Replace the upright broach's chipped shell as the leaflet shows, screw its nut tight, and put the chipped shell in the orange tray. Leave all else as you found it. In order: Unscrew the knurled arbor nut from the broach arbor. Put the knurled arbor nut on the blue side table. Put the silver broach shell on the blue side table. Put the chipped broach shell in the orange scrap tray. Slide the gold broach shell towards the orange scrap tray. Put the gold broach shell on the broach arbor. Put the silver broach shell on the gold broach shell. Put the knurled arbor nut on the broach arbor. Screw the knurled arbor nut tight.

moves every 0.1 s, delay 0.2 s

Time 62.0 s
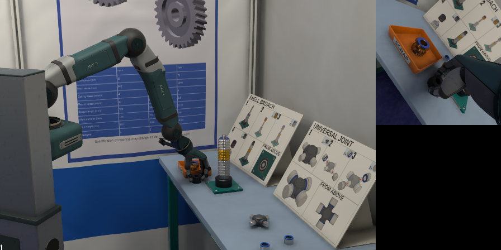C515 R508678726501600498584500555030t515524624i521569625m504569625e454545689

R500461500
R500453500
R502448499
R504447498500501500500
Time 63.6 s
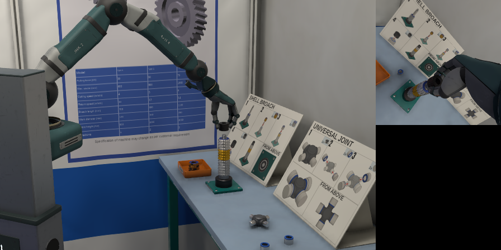C515 R533623713500600499591500541030t515524624i521569625m504569625e443517671

hold
hold
R499504499
R499508499
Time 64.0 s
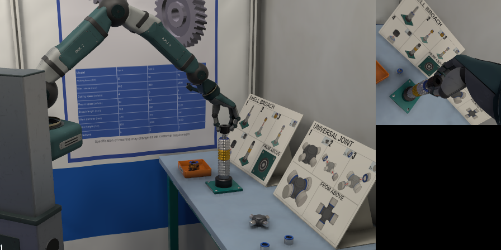C515 R534625712501600498591500541030t515524624i521569625m504569625e444518671

R499509500
R499508500
R500504500
hold
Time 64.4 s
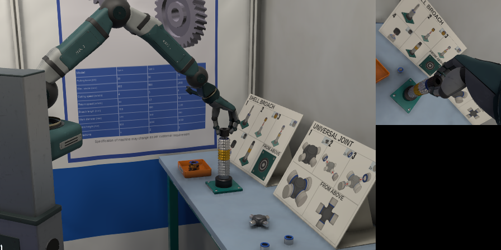C515 R533628712500600498591500541030t515524624i521569625m504569625e445519671

hold
R500501500t501506499i500495499
Rt500502500i500498500m500499500
Rt500499500i500501500m500501500
Rt500497500i500503500m500504500
Rt500495500i500505500m500506500
R500500500t500488500i500513500m500512500
Rt500490500i500510500
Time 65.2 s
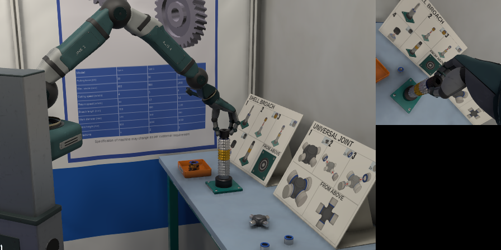C515 R533629712501600498591500541033t515522625i521571626m504570625e445520671

hold
Rt500498500
hold
R502500503500500501500
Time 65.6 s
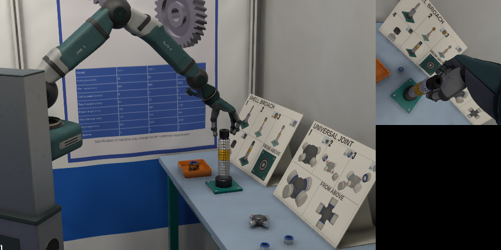C515 R533629712501600498591500541055t515512625i522582626m504582625e445520671

R511505515497499506500
R521509526495497512500
R527510522494498514500
R529507509494501513500t500506500
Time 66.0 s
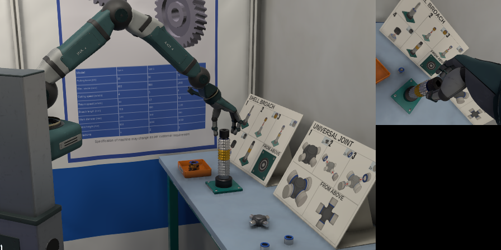C515 R535629715497600497591504542056t515511625i522582626m504582625e448523673

R525504491497503508500t495510500
R516502477499504502500t490509499
R498501473500503500500
R482503479t487497499
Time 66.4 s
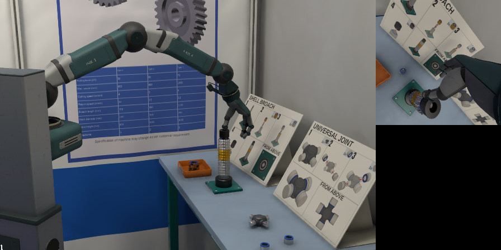C515 R546632719478597489589524540056t526511625i522582626m504582625e458540677

R473503496500498499500t493493500
R474501510500496499500t498492500
R486501521500496500500t504493501
R501499526500497500500t510497502
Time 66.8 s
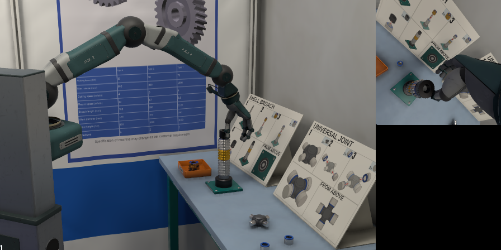C515 R541632711478597490589524537050t507517623i522582626m504582625e455534674

R516499520t512504502
R527499508t508510501
R526499490500503500500t501513500
R516499477500504500500t495512500
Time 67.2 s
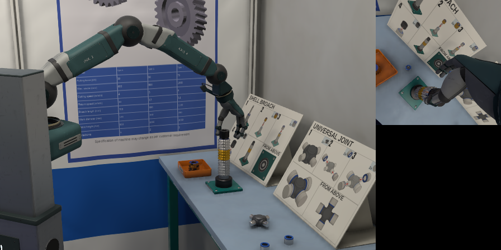C515 R539633720478597489588524542066t517501624i522582626m504582625e455536678

R499500473500503499500t491508500
R484503477t489499501
R473504492500499500500t488491501
R471503510500497500500t493485501
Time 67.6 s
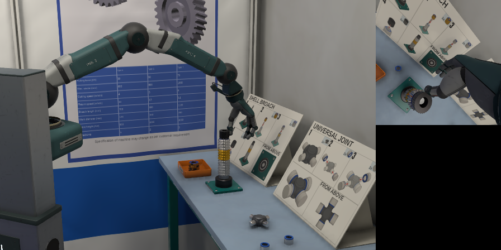C515 R547632714478597490590524537044t523524623i522582626m504582625e458538675

R484501523500495499500t499487500
R500499527500496500500t508491501
R516498520t512500501
R527498508t509508501
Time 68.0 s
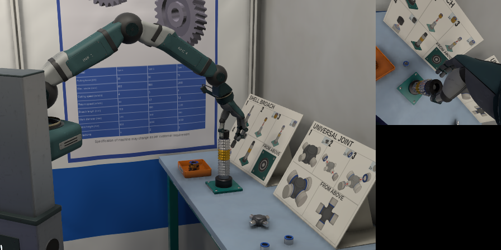C515 R537633715478597489588524540060t503507623i522582626m504582625e454533675

R526499490500503500500t501512500
R516500477500504500500t494512500
R499501473500503499500t488508500
R483502477t485499500
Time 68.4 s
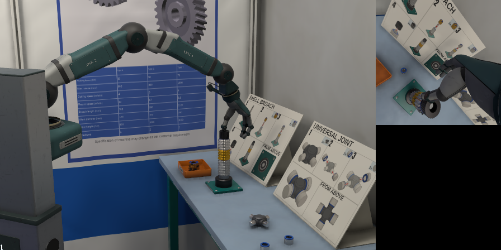C515 R545632720478597489588525540060t528507624i522582626m504582625e458540678

R473503492500499500500t488490501
R472502510500496500500t495487501
R484501524500495499500t501488501
R499500529500496499500t509494501
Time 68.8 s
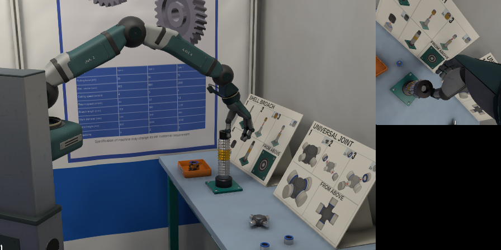C515 R542632711477597490590525537047t509520623i522582626m504582625e456534674

R517499523t512503501
R530499511500501500500t508509501
R529500489500503500500t501511500
R518500472500505500500t497509500
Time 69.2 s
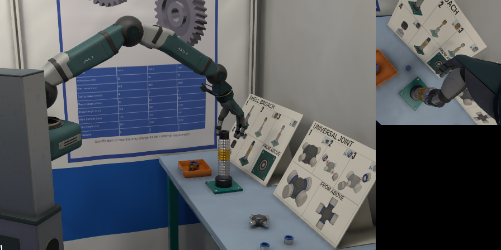C515 R540633721479597488587524542066t516501624i522582626m504582625e455536678

R497500467500504500500t492506500
R480500473500502499500t492500500
R469500493500499499500t495495500
R469499512500496500500t498494500
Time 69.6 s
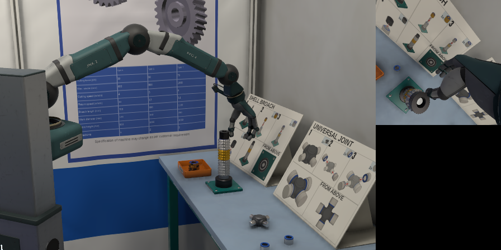C515 R547632713477597490590525537049t518519624i522582626m504582625e458539675

R483500526500495500500t503494501
R501500532500495500500t506497501
R520500524500498500500t507502501
R532500508500501500500t504505500
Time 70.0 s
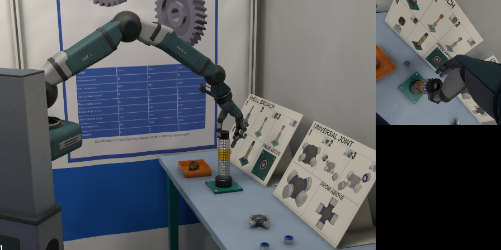C515 R536633715479597489588524540059t509508624i522582626m504582625e453531675

R529500488500504500500t500507500
R518499472501505499500t496505500
R497496469503504493500t493501500
R477494474505502487500t494498500
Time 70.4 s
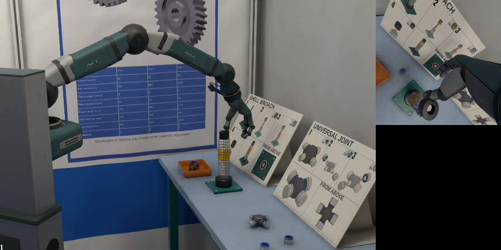C515 R546633720478597489588525540055t521512624i522582626m504582625e458542678

R462493491505498485500t497496500
R459494506504494485500t500494500
R474497508499489489500t502496500
R491500504494487494500t502498500
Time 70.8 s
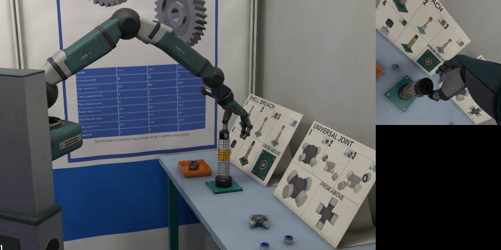C515 R540631710493600495592508539053t512514624i522582626m504582625e451526672

R498501502492486495500t502500500
R498500502491486495500
R497500502491486494500
R498500501492486493500t500504500i500496500m500496500
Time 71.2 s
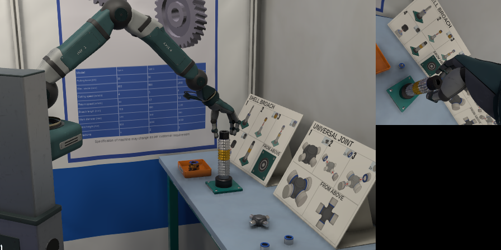C515 R534630712508599489584499555056t514511624i522582626m504582625e446521672

R499501500492487492500i499498500m500499500
R498501500493488493500i500497500m500497500
R498500501495492496500t500503500i500498500
Rt501500500i500499500m500499500
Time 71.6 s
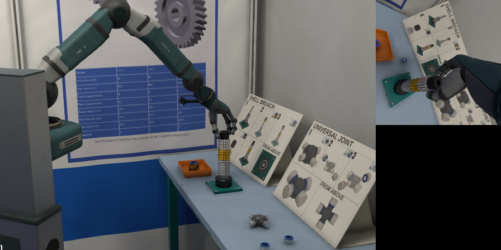C515 R533630712521596480570500571051t515514624i521580626m504580625e445520673

R500500500t500504500i500497500m500499500
Rt501500500i500499500
Rt500505500i500494500m500494500
Rt500511500i500488500m500488500
Rt500511500m500488500
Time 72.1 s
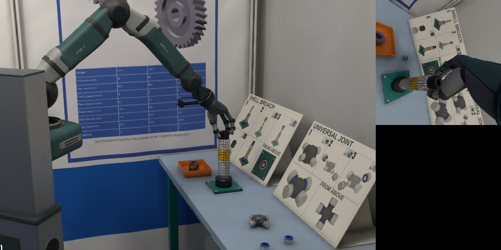C515 R533630713526594477565501576046t515517624i521577626m504579625e444520673

Rt500507499i500495499m500498499
Rt501517495i499489496m500497498
Rt503529490i499482494m500494497
R501499500501501500500t503530489i499480493m500492497
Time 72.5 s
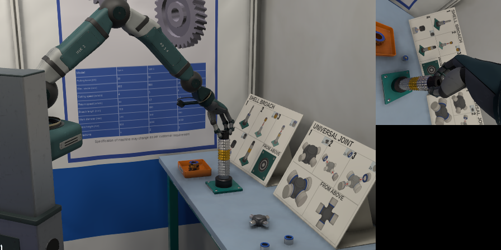C515 R533630713526594477565501576031t515523625i521569626m504569625e444520673

R502499500504506503500t503531489i499478493m501490497
R502499500506511506500
R503498499508513507500
R503499499508514507500
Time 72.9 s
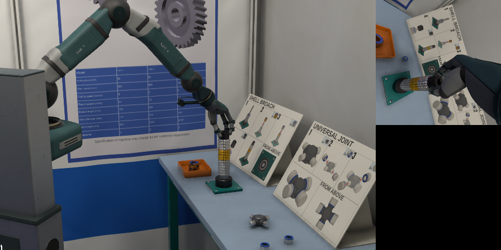C515 R533630712522595479569500572028t514525624i521568625m504568624e445520673

R502499499508514507500
R502499498508514506500t506530489i499481494m500492498
R502499498508513505500
R502499499508513504500t505526492i499483495m500494499
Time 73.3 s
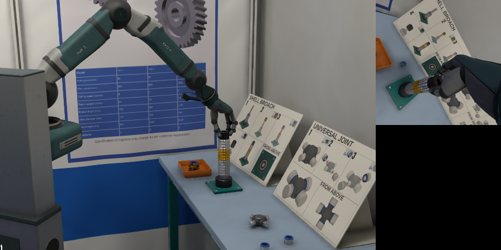C515 R533630712508599488583500556028t513525624i521568625m504568624e446521673

R502499499509514504500t505527491i498481494m500493498
R502499499508513504500i498482494
R501499500505508502500t505525492i498483494m500494498
R501499500t505524493i499484495m500495499
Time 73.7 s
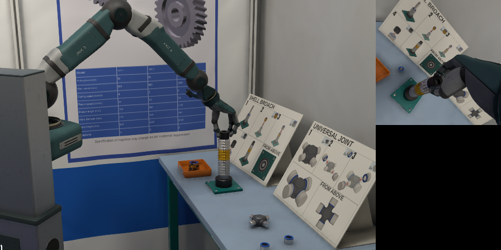C515 R533630712500600500592500538028t514525624i522568626m504568624e446521672

Rt505523493
Ri499485495
R501499500501501500500t505522494m501496499
R501499500504505501500t505524493i499484495m501495499
R501499499507510502500t505526492i499483495
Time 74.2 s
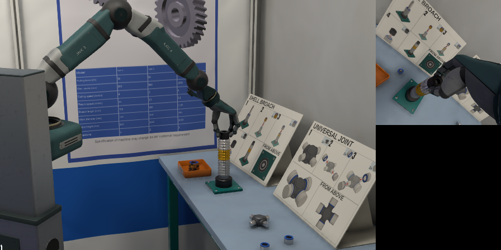C515 R533630712499600503594500534028t514525624i521568625m503567625e446521671

R501499499508512502500t506527491
R501499499509512502500m500494498
R501499498509513501500i498483494
R501499498510513501500
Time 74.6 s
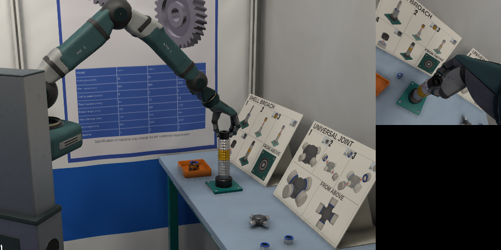C515 R534630712497599513598500521028t513525624i522568625m504568625e446520671

R500499498510512500500
R500499498510512500500
R500500498511513500500t508528491i499482494
R500500497512513499500t509528490
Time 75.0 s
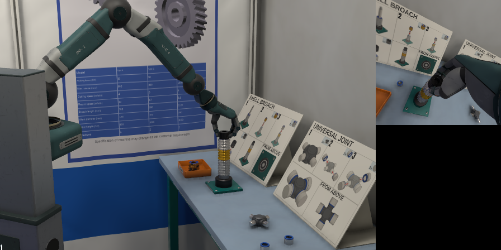C515 R533630712500596528600500502028t513525624i521568625m504568624e446520670

R500500497512513499500i499481493
R500500497512512498500
R500500498508507498500t509529490m501492498
R500499498t509530489i498480493
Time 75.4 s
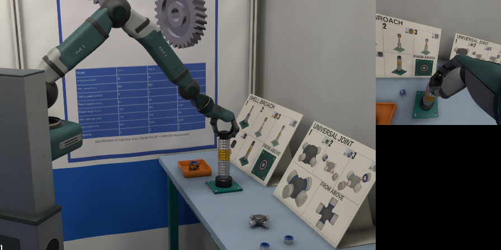C515 R533630712507590544599500484028t513525624i522568625m503568624e445519669

Rt509531489i498479493
hold
Rt507524493i499484495m500493498
Rt503508499i500494499m500498500
R501499499501501500500t500499500i500501500m500501500
Rt500497500i500503500m500503500
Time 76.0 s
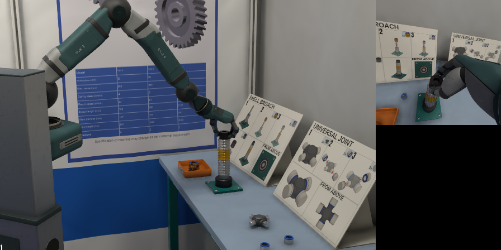C515 R533630712510588547598499480028t513525624i521568626m504569625e445519669

R500499499t501496500i500505500m500505500
R500499499t502485499i500516499m500516500
R500498499t502485500i500513500m500512501
R500495500497497500500t501491500
